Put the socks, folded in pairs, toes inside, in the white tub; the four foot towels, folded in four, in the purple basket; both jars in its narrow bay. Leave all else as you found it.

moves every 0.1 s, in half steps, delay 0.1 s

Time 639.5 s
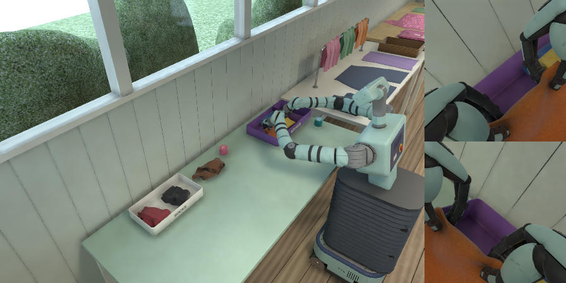C536 R594796697481597483417493556006t514532603i518550605m504551605e696761695 L579795680513597521568507427007t514467603i518448605m504447604e596763580

R488520509 L488522509
R487520512 L487520512
R487520514 L487518512
R485518512 L485518512
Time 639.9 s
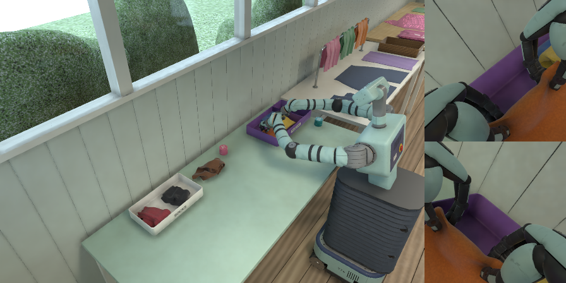C536 R591800700481597484417493556006t514533603i518550605m504551605e693763692 L576800683513597521568507427007t514467603i518448605m504447604e599764583

R485516512 L485516514
R483514513 L483512515
R483510515 L483510515
R483506515503502503500 L483508515503500503500
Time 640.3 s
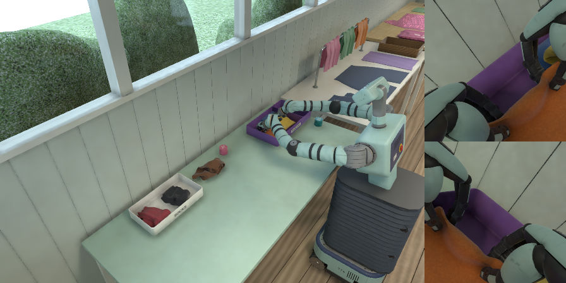C536 R587804703481597483417494556006t514533603i518550605m504551605e688764688 L572804686513597521568506427007t514467603i518448605m504447604e602764588

R483506515 L483506513
L489502507
R499500502502500501500
hold
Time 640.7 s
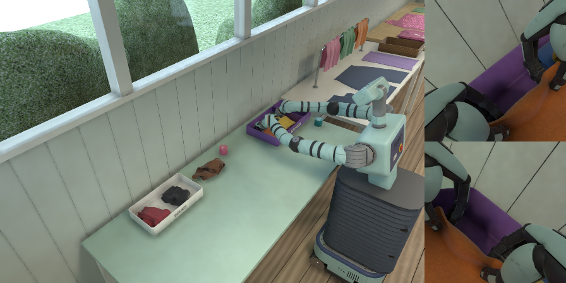C536 R584806706480597484418492556006t514533603i518550605m504551605e684763684 L568806689512597522568508427007t514467603i518448605m504447604e606763594

hold
R500506500 L500508500502500501500
R497512503501500502500 L496514501
R495510503503500503500 L495512503501500502500
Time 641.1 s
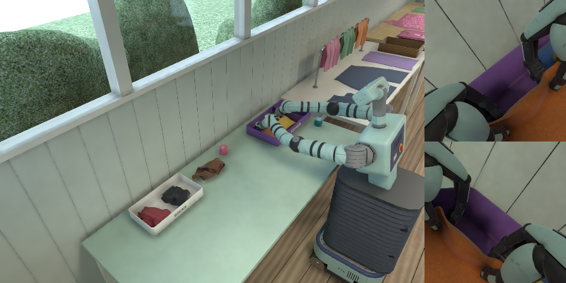C536 R583806707479597485418491556005t514533603i518551605m504551605e684763684 L568806689512597523568509427007t514467603i518448605m504447604e607763594

R497508503 L497508503501500504500
R497506503 L497504503
R497502503501500502500 L496502501
R497502503t500509496i499492497m500495498 L497500503t500491497i499509497m500504499
